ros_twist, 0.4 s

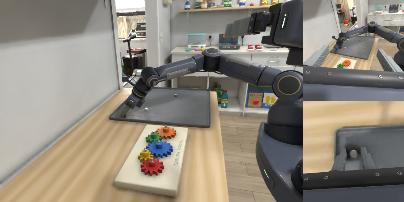R 736 -192 22, 60 1 -80, 2 -100 0, 32. L 289 242 392, 38 -92 -13, -92 -35 -20, 110. Camera 389 637 424, 23 -90 -36, -97 -23 -4

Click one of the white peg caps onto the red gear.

right_twist: {linear: {x: -0.001, y: 0.002, z: 0.000}, angular: {x: 0.00, y: 0.00, z: 0.00}}
right_gripper: {position: 0.000}
left_twist: {linear: {x: 0.000, y: 0.000, z: 0.000}, angular: {x: 0.00, y: 0.00, z: 0.00}}
left_gripper: {position: 0.110}
